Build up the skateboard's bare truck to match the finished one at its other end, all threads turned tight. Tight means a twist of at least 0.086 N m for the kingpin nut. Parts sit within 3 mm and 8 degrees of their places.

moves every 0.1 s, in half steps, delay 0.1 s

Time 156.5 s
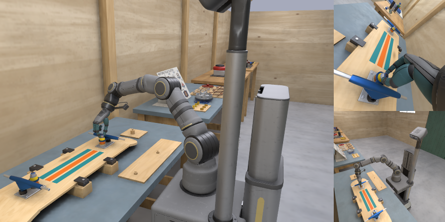C517 R425613528500600500434500425005t512526604i513551606m505537562e499553502

R501500502500588500500t501504499i501493498m500500499
R502500499500612500500t501509497i502488496m500500497
R503500501500628500500t502512496i503487495
R503500501500632500500i502488495m500500497
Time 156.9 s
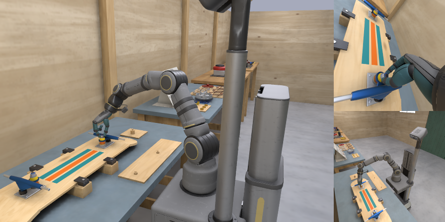C517 R425613528501600500406501465003t512527604i513549606m505537560e505545495

R503500501501626502500i502487495m500500497
R503498501501616502500
R502498499501610502500m500500497
R502500499500606500500
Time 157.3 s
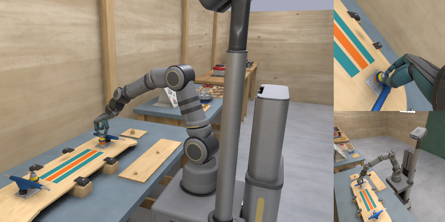C517 R425613529501600499406501534002t512528604i514550605m505537557e510539482

R501500497500606500500
R500500500502612499500t503510497m500500498
R500500500504622498500
R500498500504632498500
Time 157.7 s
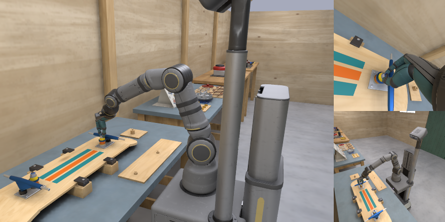C517 R425613528500600497441502581002t511528604i514550606m505537555e508538474

R500498500505638497500t504510497m500501498
R502498499504640498500
R501498497504638498500
R499500498501626497500
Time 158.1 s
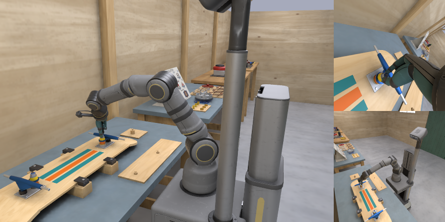C517 R425613529499600499513501599004t512527604i514549605m505538553e495544468

R498500496501608497500
R498500496501576497500
hold
Rt504512496
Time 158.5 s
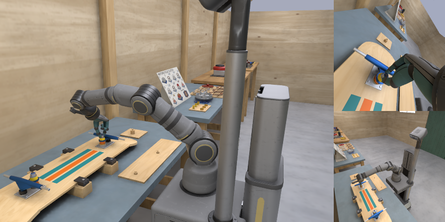C517 R425613529499600500565500576004t512527604i514549605m505538553e481556470

hold
hold
R499500498499496498500t503510497i501489496
R499500498499488498500t501504499i500495499
R499500498499470498500t500499500i500501500
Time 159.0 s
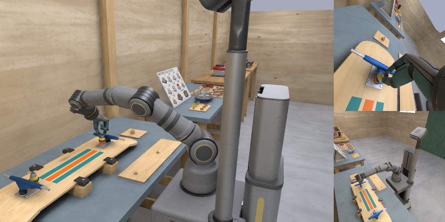C517 R425613528499600501567500574003t512527604i514549605m505538553e479558470

R499500498497448499500t500499500
R500500500498420501500t500498500i500501500
R501498502500396500500t500497500i500501500
R500498500500380500500t500495500i500504500m500500501
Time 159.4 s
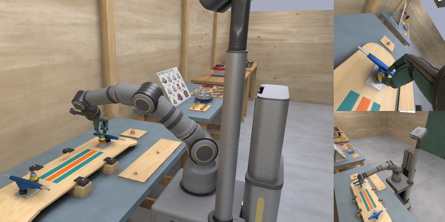C517 R425613528500600500548500588006t512526604i513552606m505538553e484553468

R500500500500374500500t500495500i500506499m500500502
R500500500500372500500t501497500m500499506
R500500500500374500500t501499500i500503500m500500505
R500498500500380500500i499501500m500500505
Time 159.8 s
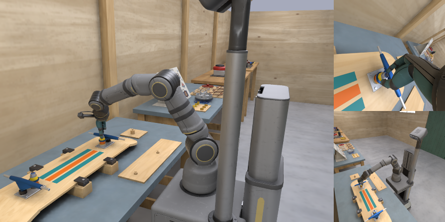C517 R425613528500600499482501598013t512521604i513557605m505538555e499542469

R499498503501386502500m500500504
R500498504501392502500m500499503
R498498505501394502500m500499503
R498496505501396502500
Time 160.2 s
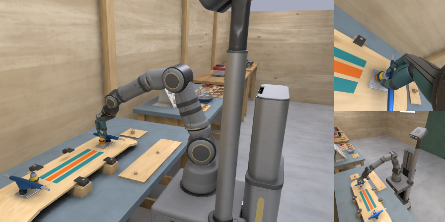C517 R425614528501600499426501567014t513521604i513558605m506537561e509538475

R496496505499400503500
R496496502497412504500
R496496502497440504500
hold
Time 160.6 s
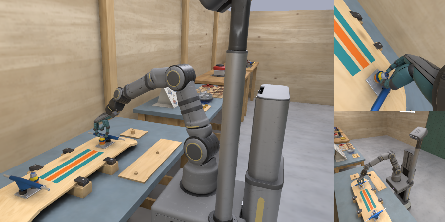C517 R425614528501600500402501518013t513521604i512558605m506536562e510539483

hold
hold
hold
hold
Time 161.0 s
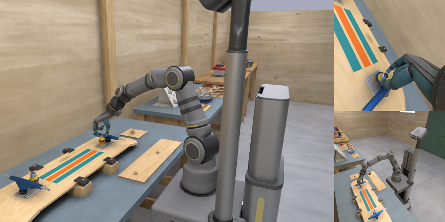C517 R425613529500600500400500505013t513521604i512558605m506536562e510540486

hold
Rt500503500i500497500
R500502500t500504500i500496500
R500502500500504500500t500504500i500496500
R500502500500506500500t500504500i501495500
R501500502500508500500t500503500i501496500
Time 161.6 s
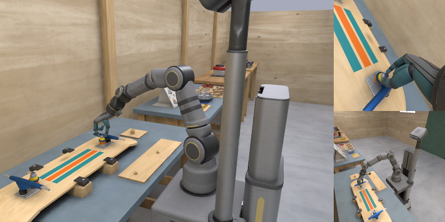C517 R425613528500600500400500505008t513525604i513554605m506536562e510540486

R501498502500508500500t500503500i501496500
R499498503500510500500t500503500i500495500
R498498501500514500500t500504500i499500500
R500500500500536500500t500503499i500496498
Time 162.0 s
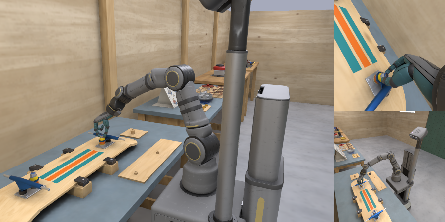C517 R425613528500600500401500510004t513527605i513551606m506536562e510539485

R501500502501560497500t501509497i502490496m500500498
R502500499499578498500t501515494i503484494m500500497
R500500500500586500500
R500500500501590502500t502514495i502484494m500500497
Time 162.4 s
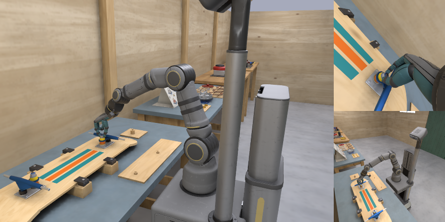C517 R425613528501600499409501541002t512529604i514551605m506537560e510538481

R500498500501588502500m500500497
R500498500501580502500
R501498502503566501500m500500497
R501498502502544499500
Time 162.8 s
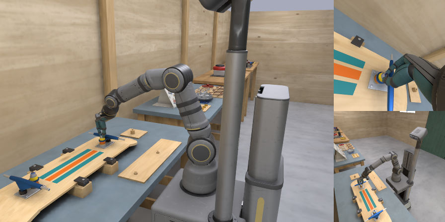C517 R425613528500600499437501578002t511529604i513551605m506537557e508538474

R501498502502524499500
Rt504514495m500500498
hold
hold
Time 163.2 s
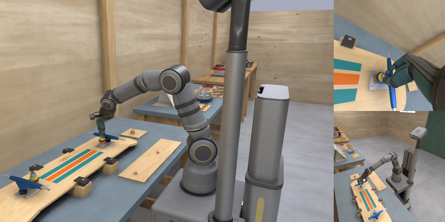C517 R425613528500600500449500586002t511529604i513550605m506537555e505539472

Rm500501498
hold
hold
R503498501
hold
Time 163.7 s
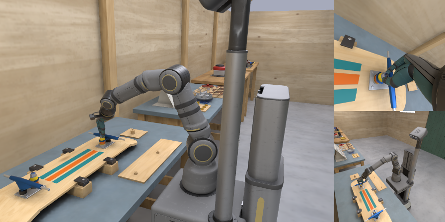C517 R425613528500600500449500586003t512528604i513550605m506538553e505539472

hold
Rt503511496i502489496
Rt501504499i501496499
Rt500499500i500501500
Rt500499500
Rt500498500i500501500
Rt500497500i500502500
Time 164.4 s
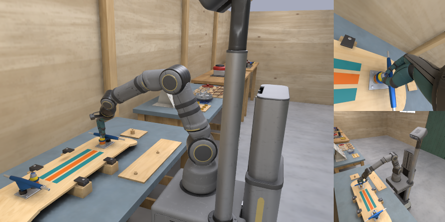C517 R425613528500600500449500586005t512527604i513552605m506538553e505539472

Rt500495500i500504500m500500501
Ri499505499m500499505
Rt501496500i500503500m500498506
Ri500502500m500499506
